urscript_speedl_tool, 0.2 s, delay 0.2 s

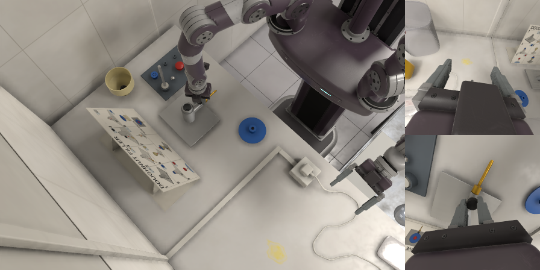R -74 1420 637, 1 100 1, 99 -1 -16, 24. L 378 1155 197, -69 52 -51, -59 0 80, 94. Base. Camera 1506, -4 95 32, 100 4 0

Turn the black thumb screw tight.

speedl(in_tool([0.001, 0.000, 0.000, -0.01, 0.02, 2.05]), a=5) # right
rq_move(210) # right
speedl(in_tool([0.000, 0.000, 0.000, 0.00, 0.00, 0.00]), a=5) # left
rq_move(0) # left
set_base([0.000, 0.000, 0.00])
